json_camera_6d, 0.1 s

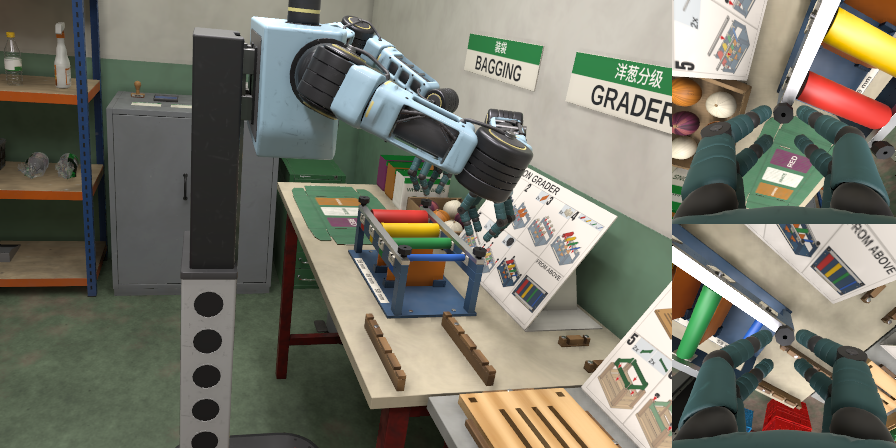R 310 14 1260, -9 93 35, 76 29 -57, 23, tips 19 -19 131, 19 20 131, -19 19 131, -19 -20 131. L 239 -95 1552, -9 93 35, -82 12 -55, 25, tips 19 21 131, 19 -21 131, -19 -20 131, -19 20 131. Base. Camera 620, 10 -93 -35
{"right": {"position": [0.310, 0.014, 1.260], "rotation": [0.638, -0.217, 0.739, 0.765, 0.293, -0.574], "gripper": 0.023, "thumb": [0.019, -0.019, 0.131], "index": [0.019, 0.020, 0.131], "middle": [-0.019, 0.019, 0.131], "ring": [-0.019, -0.020, 0.131]}, "left": {"position": [0.239, -0.095, 1.552], "rotation": [0.558, 0.339, -0.757, -0.825, 0.124, -0.552], "gripper": 0.025, "thumb": [0.019, 0.021, 0.131], "index": [0.019, -0.021, 0.131], "middle": [-0.019, -0.020, 0.131], "ring": [-0.019, 0.020, 0.131]}, "base": [0.000, 0.000, 0.000]}

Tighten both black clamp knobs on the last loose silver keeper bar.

{"right": {"position": [0.311, 0.010, 1.258], "rotation": [0.638, -0.214, 0.740, 0.765, 0.293, -0.574], "gripper": 0.024, "thumb": [0.019, -0.020, 0.131], "index": [0.019, 0.021, 0.131], "middle": [-0.019, 0.020, 0.131], "ring": [-0.019, -0.020, 0.131]}, "left": {"position": [0.240, -0.098, 1.551], "rotation": [0.557, 0.342, -0.757, -0.825, 0.122, -0.552], "gripper": 0.025, "thumb": [0.019, 0.021, 0.131], "index": [0.019, -0.021, 0.131], "middle": [-0.019, -0.020, 0.131], "ring": [-0.019, 0.020, 0.131]}, "base": [0.000, 0.000, 0.000]}
